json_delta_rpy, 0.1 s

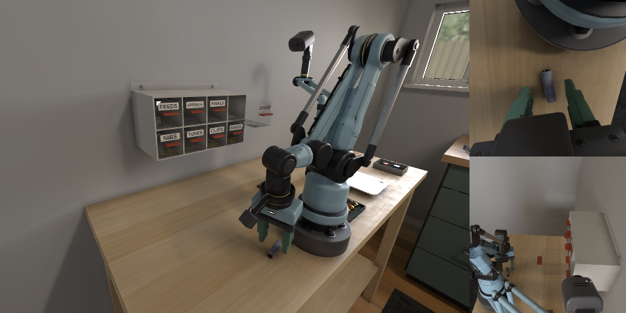R 119 78 37, -9 -16 -98, -86 50 0, 48. Camera 199 506 399, 5 -93 -35, -100 -8 5

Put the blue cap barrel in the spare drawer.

{"arm": {"position": {"x": -0.6, "y": 0.1, "z": -4.7}, "rotation": {"roll": -0.2, "pitch": 0.0, "yaw": 0.0}}}
